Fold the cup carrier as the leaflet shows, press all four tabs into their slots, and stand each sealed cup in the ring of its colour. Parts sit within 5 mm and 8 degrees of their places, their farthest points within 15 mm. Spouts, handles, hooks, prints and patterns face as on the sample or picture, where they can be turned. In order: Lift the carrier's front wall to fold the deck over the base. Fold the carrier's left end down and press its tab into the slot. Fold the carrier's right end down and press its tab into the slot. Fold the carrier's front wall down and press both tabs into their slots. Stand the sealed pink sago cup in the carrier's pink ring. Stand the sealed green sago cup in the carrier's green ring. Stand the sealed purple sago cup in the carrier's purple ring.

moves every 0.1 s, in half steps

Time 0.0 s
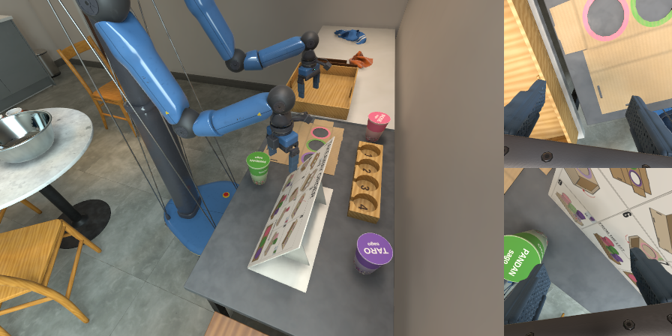C546 R518646395504600499558497419094e442614411 L560653517509600499425506434094e476611521

hold
B500503496
B500511487
B501523474
B501533462
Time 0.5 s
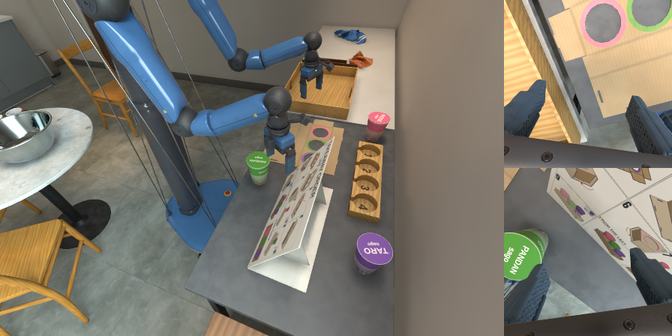C546 R515647394504600500553497415094e440614415 L563653514509600499422507438094e480611523

B502542452
B503549445
B504553440
B504554437
B504553437
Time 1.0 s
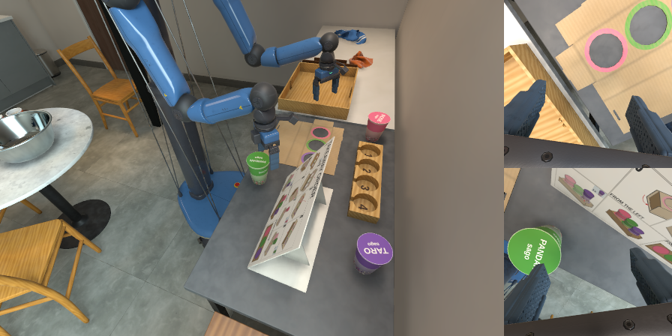C546 R505646400504600498533497406094e436614434 L579653506508600497410506457094e498611531

B503550441
B503545447
R499500499 B502537455
B501528466
L497498497 B500518478
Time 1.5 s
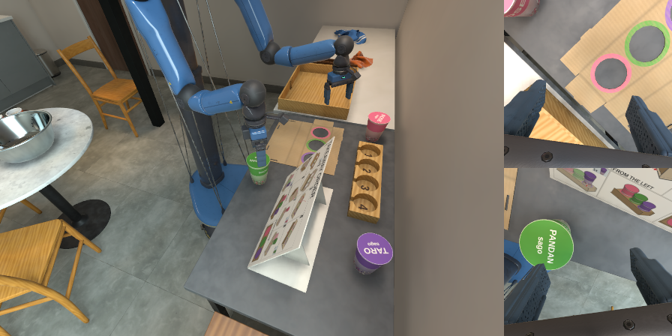C546 R498646404503600497516497401094e436614451 L589653496507600495404506473094e515611535

B500508491
hold
hold
hold
hold
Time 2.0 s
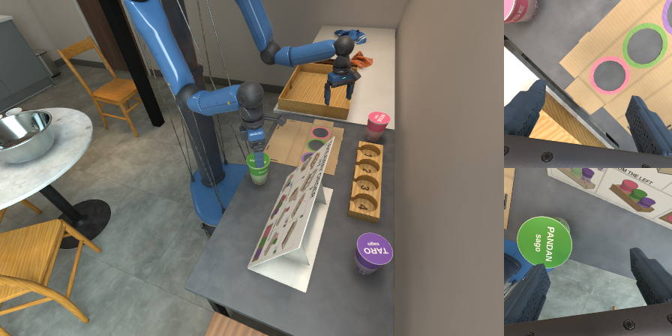C546 R497647403504600498516497401094e436614452 L588653494508600496404506474094e516611535

hold
B500500500
R500508500e500508500 L500508500e500508500
R499524499e500524500 L499524499e500524500
R497540497e499538501 L497538497e500538500
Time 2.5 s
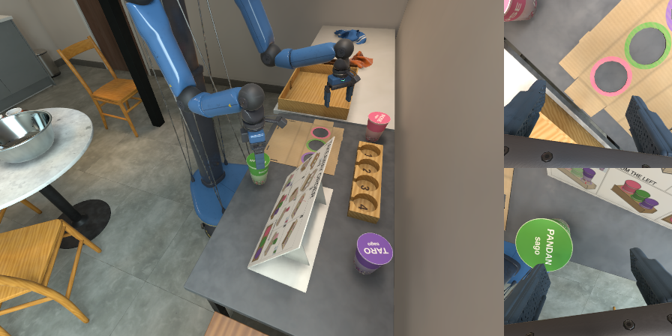C546 R497650404503600498516497401094e436616452 L589657495507600496404506474094e516613535

R500546500e499542501 L500546500e499542501
R501546501e499542501 L501546501e499542501
R500538503e500540500 L501538501e500540500
R499522501e501532499 L500522500e501532499
hold
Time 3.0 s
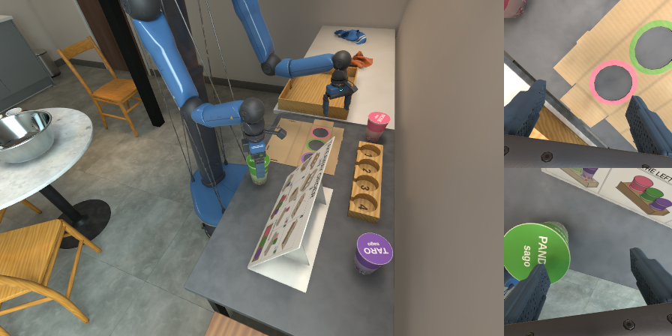C546 R497660404503600498516497401094e436627452 L589667495507600496404506474094e516624535

hold
hold
hold
hold
R503500506500496500500 L499500499500508500500
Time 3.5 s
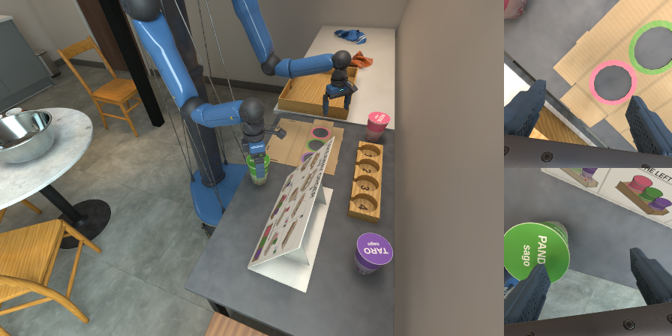C546 R497660404503600498516497401094e436627452 L589666495507600495403506475094e516624535

R503498511497488500500 L497500497500518500500
R504494521493478498500 L495502494500534500500
R508494531492468497500 L490502490500552500500
R511492544489456500500 L489504486499570499500
R514492553486448500500 L488506481496582498500
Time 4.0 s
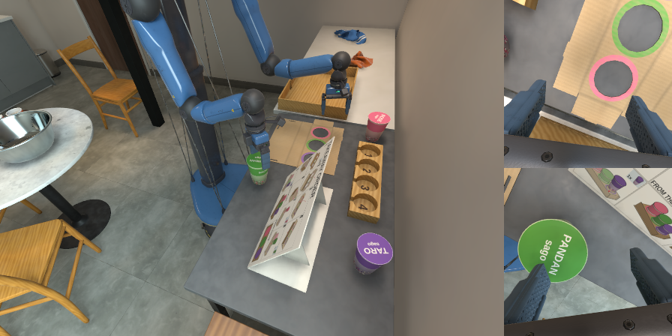C546 R499658412506599491545489411094e434629457 L587667492505600492403507522094e515625535

R515492557484442498500 L486508480494590497500
R515494560484440498500 L486508480496594496500
R515498560484440501500 L485510478496596493500
R517502558482440501500 L487510477493596493500
R517506558482438501500 L485514478492594491500
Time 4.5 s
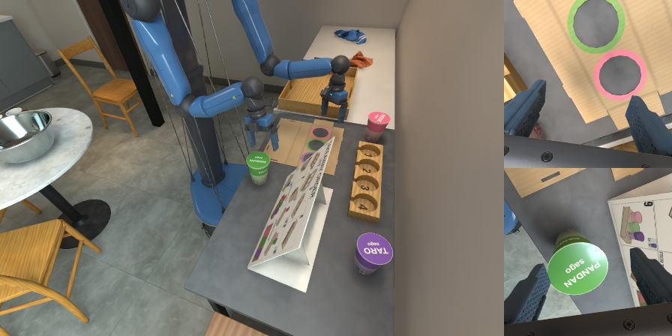C546 R504658429515597480585477453094e427631465 L583670486499599484458514589094e515625534

R517508561482438501500 L486514480490594490500
R517512561482438501500 L485516481490594487500
R518516560482438501500 L486514480489594486500
R518522560480438499500 L485516478489594486500
R517526561479438501500 L487518477488592484500
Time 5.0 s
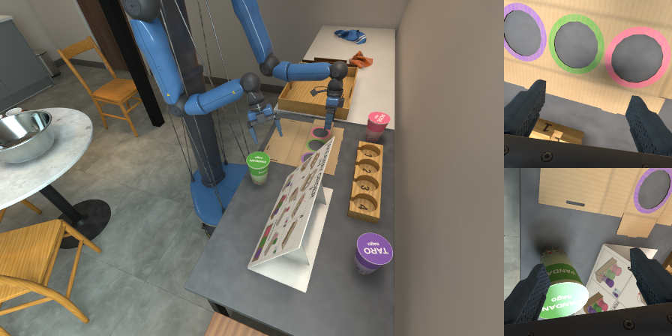C546 R509662446528593474596475514094e418632470 L579675480494597477545523586094e514625534

R517532561477438499500 L485518478486590485500
R518536563477436499500 L486518480486590483500
R518538563476436501500 L486520480484590480500
R518542563475438499500 L486522480484590480500
R518548560476440498500 L486520480482586478500
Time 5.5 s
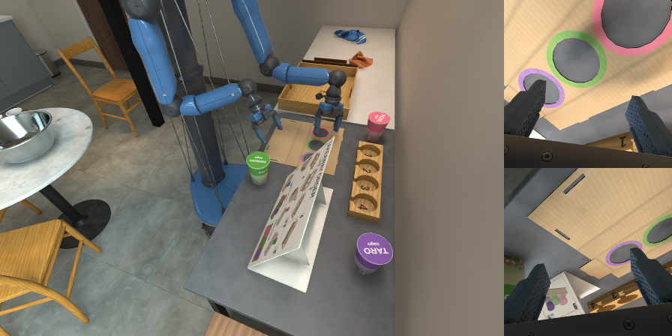C546 R514673463543586474569487571094e410632470 L575680474489595470597517518094e514625534

R515548557477442499500 L486520480482580478500
R514542550480452499500 L488518484485568481500
R510536540484462498500 L492514488488554484500
R506526527489474497500 L495510491490536490500
R504514516493484498500 L496506496495522494500
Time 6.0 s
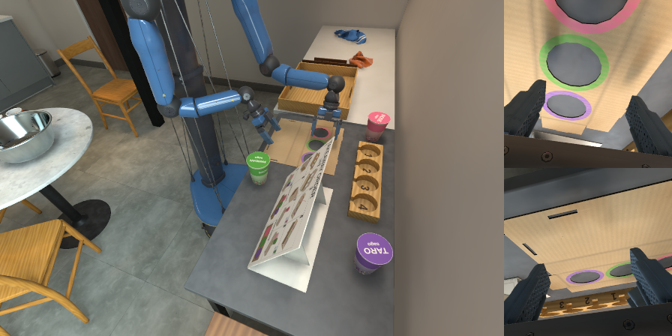C546 R517683474553582479538499592094e408632469 L573685470485593465594502466094e514625533

R501506507
hold
L500498500500500500500
R500498500500500500500
R501502499 L501502499501500499500
R506520497 L509510497510502496500
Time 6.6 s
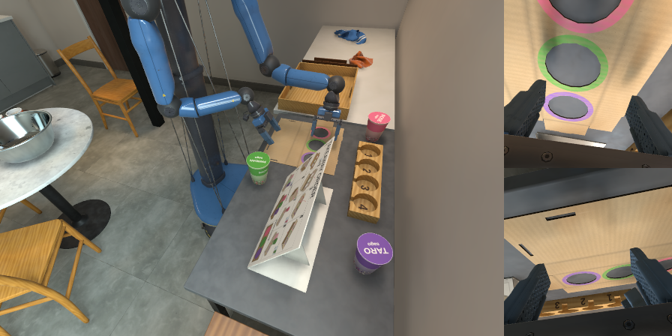C546 R517684474553582479536500593094e408632469 L573685470486593467593501463094e514625533

R510538496 L517518495520504492500
R511548495 L526522492526506489500
R510550493 L529524492527506488500
R506542497 L529524492527504488500
R500530500 L526524492527504488500
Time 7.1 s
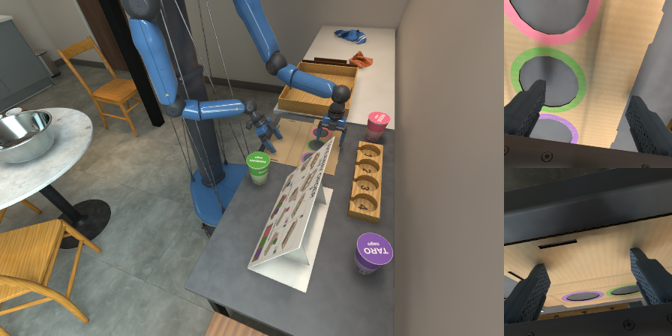C546 R520696473554582479537500593094e411632470 L580692468494599491591502459094e521619523

R499516501 L521524494523504489500
L516528496519504491500
L511530497511502495500
L504526499506500497500
L503514500
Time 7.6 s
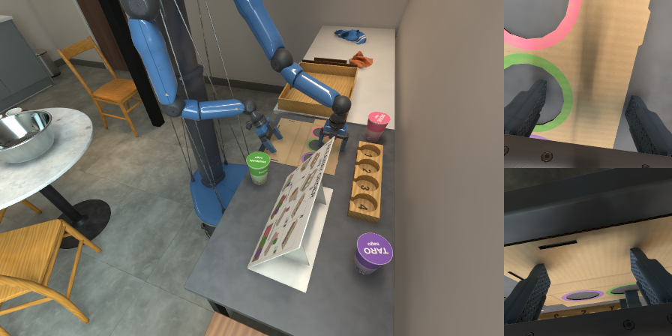C546 R520696473554581478537500593094e411632470 L583698467500600504590501457094e526612515

hold
hold
L500506500501500501500
hold
L499506501
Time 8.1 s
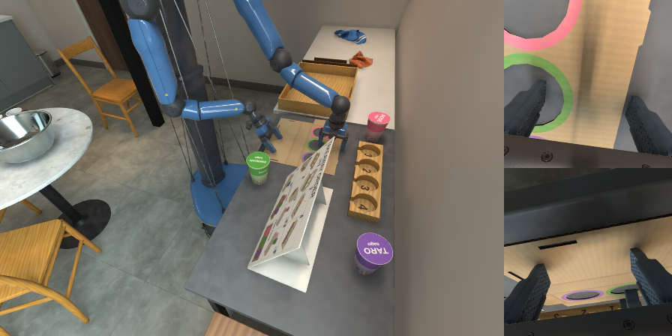C546 R520696473555581478537500593094e412632470 L583698467501600504591500458094e526612515

L493506504
L487504507
L486504508
L487502507498500504500
L489490505491502508500
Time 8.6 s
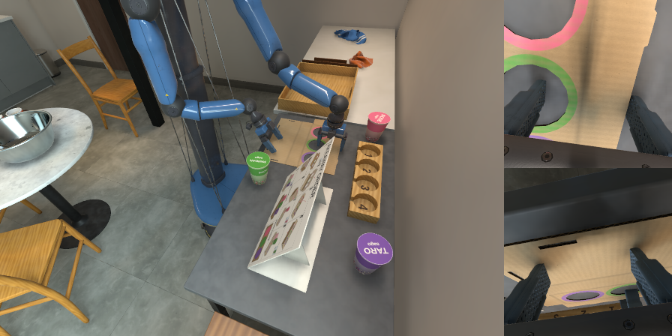C546 R520696473554581479536500593094e411632470 L581698468501600502591500458094e523615517

L489472505480502514500
L486456505468500519500
L481446507461498523500
L473438506458496523500
L466432508461496520500
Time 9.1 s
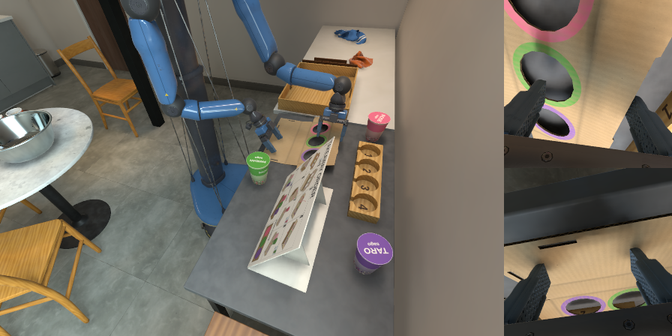C546 R520696473554582479536500593094e411632470 L578683469487594469592500461094e520621529

R499516499501500501500 L456432511470496518500
L449434515478498512500
L442442517486498508500
L439450519493498507493
L440462521
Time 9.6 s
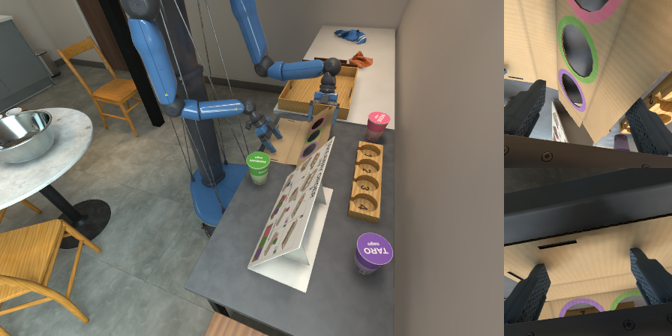C546 R520696473554581479536500593094e411632470 L566666473484587453594498465094e508628538

L444472522498502504473
L450478525499502501500
L460484527500502500460
L468490530499502496467
L474496530497502491460
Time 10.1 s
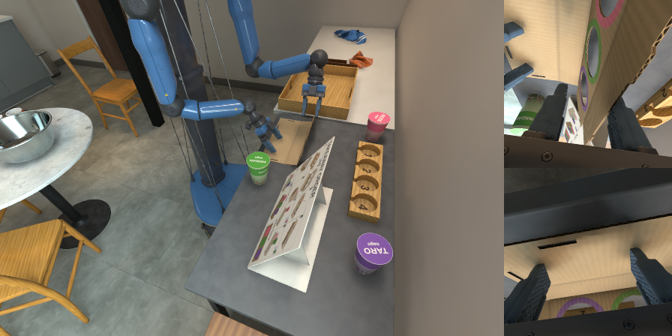C546 R520696473554581479536500593094e411632470 L555660480487587452593494464040e497631545

L478500529496500490473
L482504525496500490467
L488508519496500490500
L494508514496500490500
L498506510497502494500
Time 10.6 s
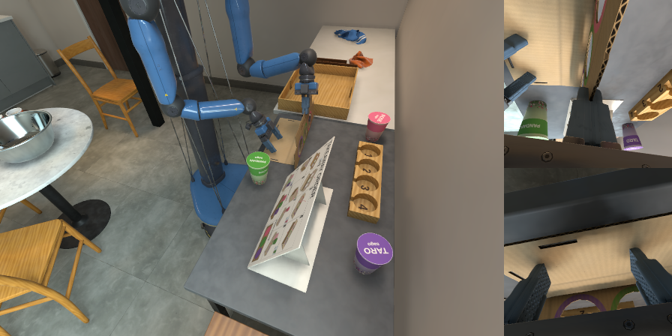C546 R520696474555581479535500594093e411632470 L551661484496586448592483465002e487632551

L501504507
hold
hold
R507518493 L497490506499502496500
R517518489 L490478504496502490500
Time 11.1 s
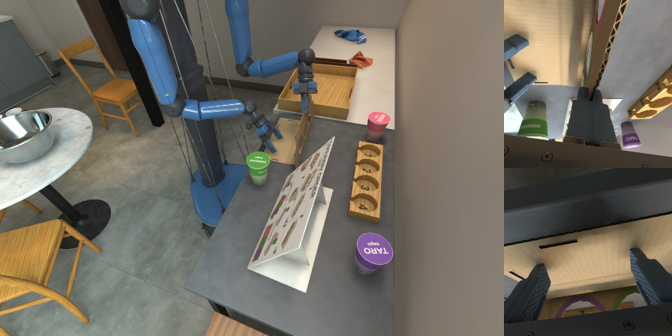C546 R521696473554582479536500593093e412632470 L551660485499585447592480466002e485632552

R529520487 L483472502493504484500
R537520484 L477470499492504480500
R537520481 L476478501491502476500
R540520481 L476486504489500474500
R537520484 L471492508489500474500
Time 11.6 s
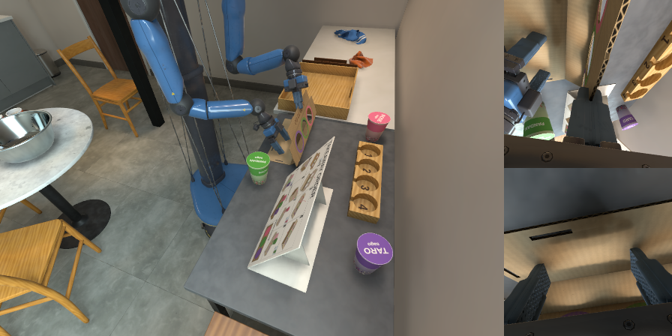C546 R530696470554582479536500593094e420632472 L544655486516579441585458467002e472631560

R530520485 L467492512488500473500
R520520489 L461498514487500471500
R512518492 L457506516488502473500
R500512494 L460508513491502476500
R487502495 L469508510493502481500
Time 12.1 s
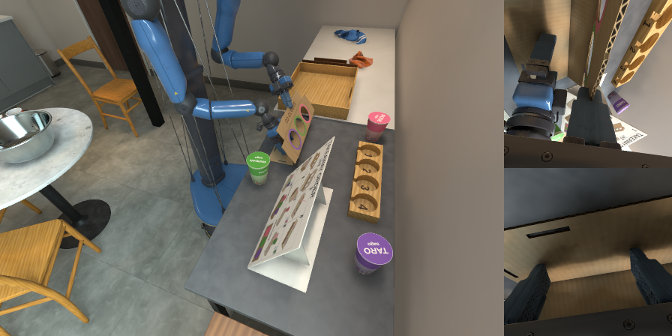C546 R533695469554582479536500593094e424632472 L534656490534566434571436473002e452623576

R455478499 L481508507495502489500
R421448501500500500496 L489508505497502491500
R402422499501500501500 L489508503496500490500
R394410496503500506489 L487512504496500487500
R411402488504500510500 L484518507493500484500
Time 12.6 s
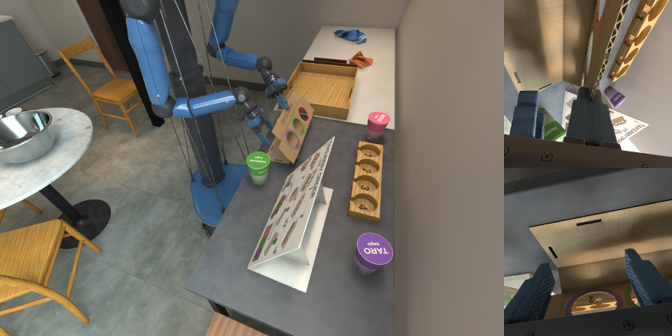C546 R509678468551584481536500593083e403632469 L531658491541559430563427475002e447619583

R436396478504500510491 L486520508493500484500
R470388471503500509500 L491516505496500487500
R500388465501500507492 L494510503499500493500
R522420460503500509500
R538462459503500511494 L500504500500500500500
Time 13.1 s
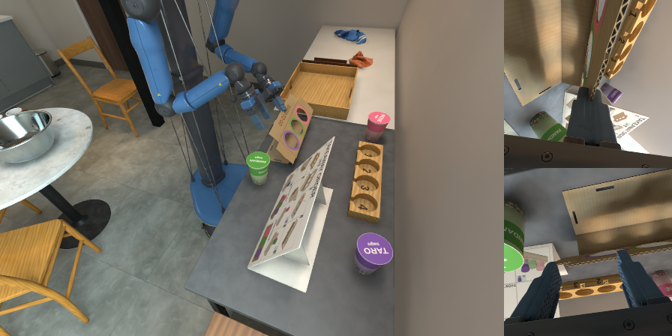C546 R507652459544588483536500593060e405632471 L528661492545554429557421477002e446616590

R561488459504500516500
R577502463504498521500
R580526471493490537500
R574550480482478550496
R563558488474472554500
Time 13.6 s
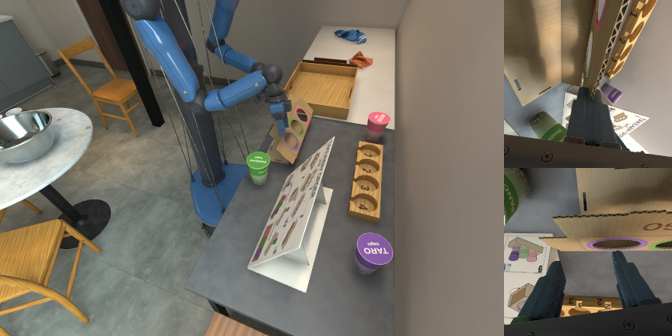C546 R527659451515597480522517596056e439629468 L528662492545554429558421477002e446616590

R548556490473470550500
R528538495481480532500
R509516497491492514500
hold
hold
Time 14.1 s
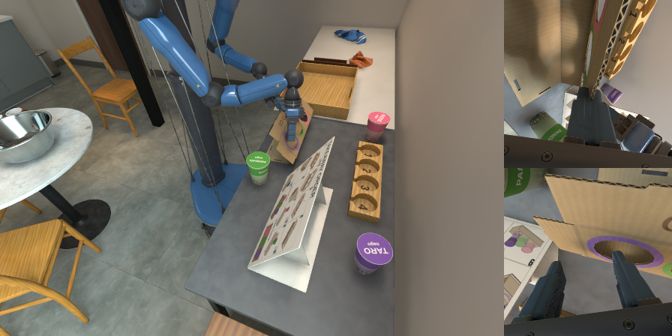C546 R532666449498595469506531595056e454622470 L528662492545554429557421477002e446616590

hold
hold
R501500501
hold
L500500500
hold
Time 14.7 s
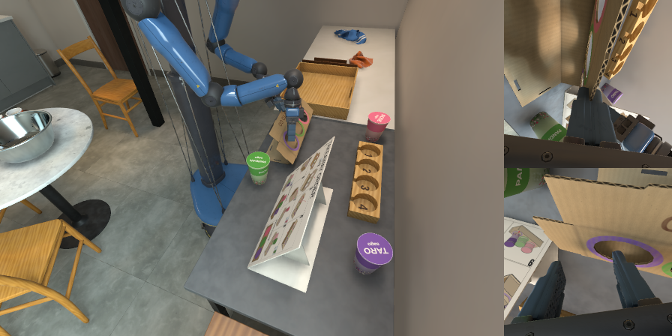C546 R532666450498595469506531595056e454623470 L528662492545554429558421477002e446616590

hold
R500518494500502506500
R500536486500504511500
R496546479501504516500
R494550476502504514500
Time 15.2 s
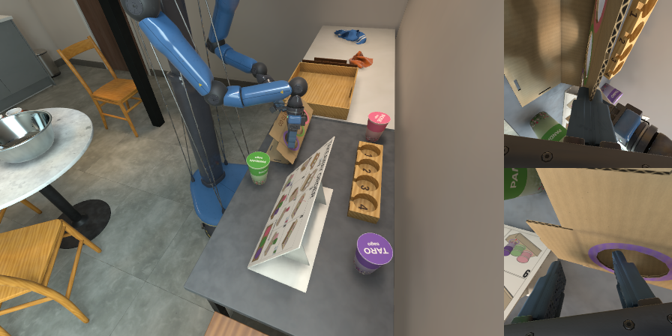C546 R531674446488595470506531595056e458621469 L528662492545554429558421477002e446616590

R488548470501504510500
R485544467503506506500 L500500500
R484532477508510506500 L500500500
R486520491511514506497
R489516497517520503500
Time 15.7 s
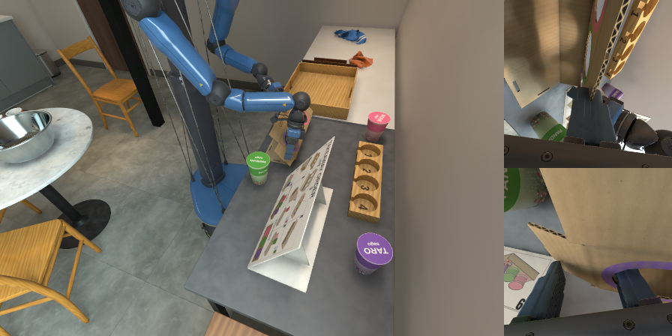C546 R528683441480596479512524596057e461619465 L528662492545554429558422477002e447616589

R491516503523524501500
R494516508521524496490
R495516513519522493500
R498516513514518495490
R501512516513512496478
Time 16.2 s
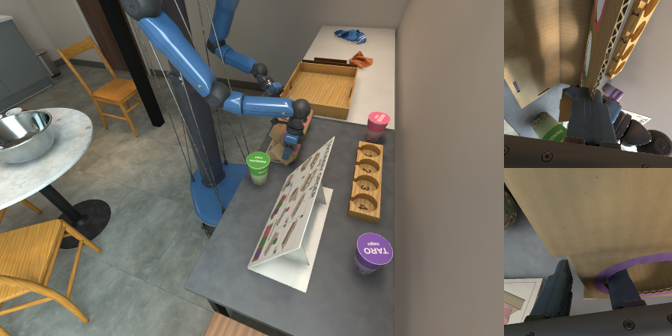C546 R527686445481598501530505595035e461618461 L528662492545554429558422477002e447616589

R503510511507508496500
R501508504503506497490
R500506503
hold
R499506499500502500500
hold
R499506499500502500505
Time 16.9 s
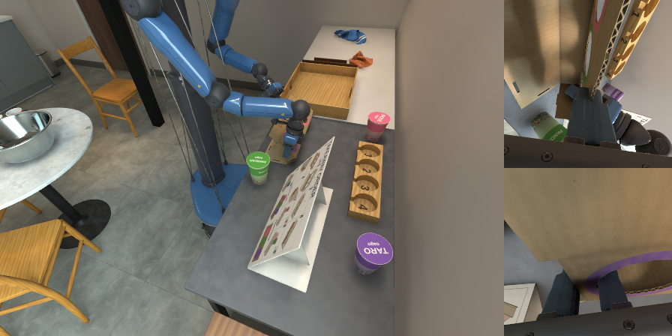C546 R528687447483598504533502594024e460619461 L528662492545554429558422477002e447616589

hold
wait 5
L500500500500500500500
hold
hold
hold
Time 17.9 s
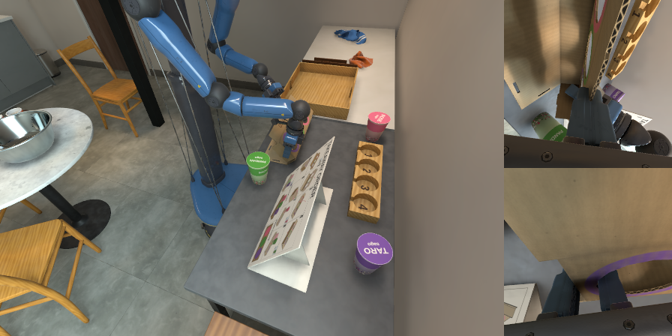C546 R528687447483598504533502594024e460619461 L529663492544555429558422476002e447616589

L500500500500500500500
hold
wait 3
L500498500500500500523
hold
hold
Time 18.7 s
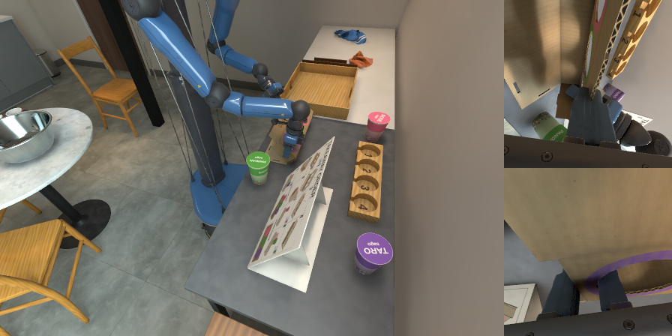C546 R528687447483598504533502594024e460619461 L529663492544555429558422476003e447616588

hold
hold
hold
R504502499 L500496500499500499508
R513502496 L500488503499498499500
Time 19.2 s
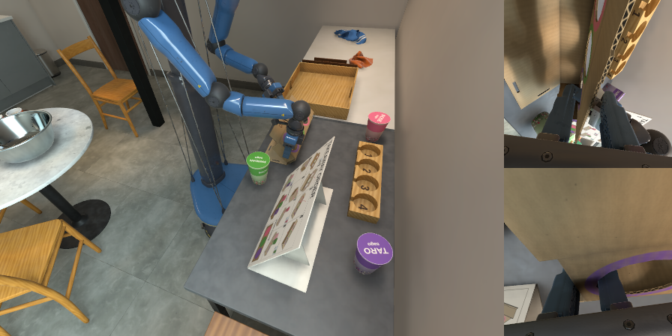C546 R528687446482598504534502594024e461618460 L528662492544554428558422477033e446616589

R524502491 L501480504499498499505
R537502487500498497500 L503476506
R540502487499498496500 L504476504500500500504
R533502488 L504480504
R520504492499500493500 L505486509500494506503
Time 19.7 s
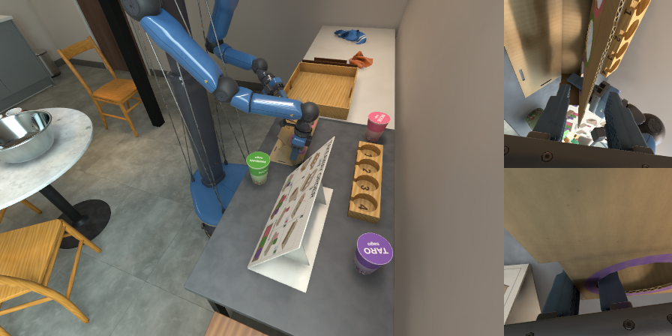C546 R536688443483598504533502594024e470611458 L529656493545553429557421477042e444615588

R507506499496500487500 L508496514498484516500
R496506504493500481500 L513502523494470528503
R489508505491500476500 L518504530490456545500
R484508507490500471500 L520506536490444556504
R480510508490500469500 L524506537493436559500
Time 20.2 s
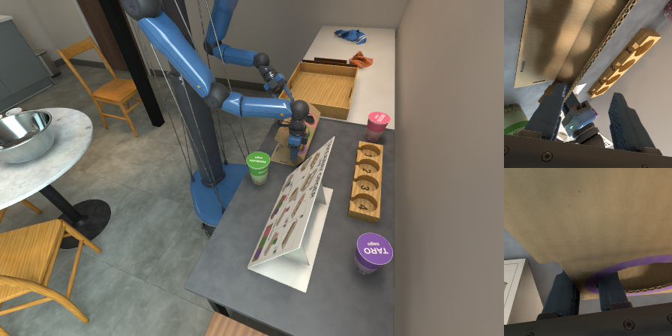C546 R536688444502600496533503594024e457621462 L533657500547565441583445506052e443616584

R481510509490500469500 L526506536496436554500
R483510508490500471500 L525508532500440547500
R484508507492500477500 L530516529508440534503
R487506507495500483500 L540528525516436520500
R493504504499500490500 L547542524525432509500
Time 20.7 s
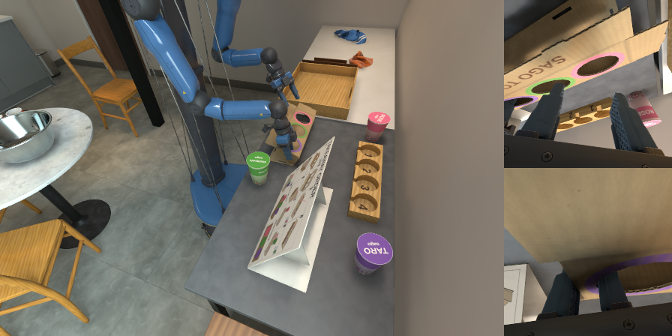C546 R532689446525596487534504594024e439629466 L541661509546584472579475556055e455624577

L552548523530430502500
L546544517528438498500
L534534512524454496500
L518520508514472498500
L507508502504488499500
